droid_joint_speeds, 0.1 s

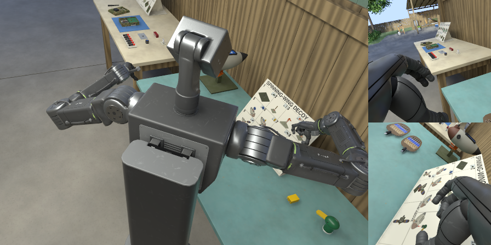R joints 38 77 -47 92 109 -54 -41, 481 -389 1037, -6 9 -99, 73 68 1, 30, tips 13 10 91, 12 70 93, 5 36 62, -8 34 55, -18 33 50. L joints -4 60 2 112 19 -49 85, 545 428 1087, 58 -22 -79, -66 -69 -29, 50, tips 12 -7 104, 20 -70 105, 6 -70 105, -8 -34 55, -18 -33 50. Torso joints 854. Base. Camera -531 -172 1888, 71 21 -67, 35 -93 8

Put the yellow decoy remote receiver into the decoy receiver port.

[-0.51, 0.24, -0.03, -0.29, 0.77, 0.08, -0.79, 0.66, 0.001, -0.020, 0.005, -0.002, 0.024, -0.005, 0.000, 0.010, 0.010, 0.000, 0.000, 0.000, 0.000, 0.000, 0.000, 0.01, 0.00, -0.01, 0.00, 0.00, 0.00, 0.00, 0.38, 0.000, 0.000, 0.000, 0.000, 0.000, 0.000, 0.000, 0.000, 0.000, 0.000, 0.000, 0.000, 0.000, 0.000, 0.000, 0.000, 0.000, 0.000, 0.00]
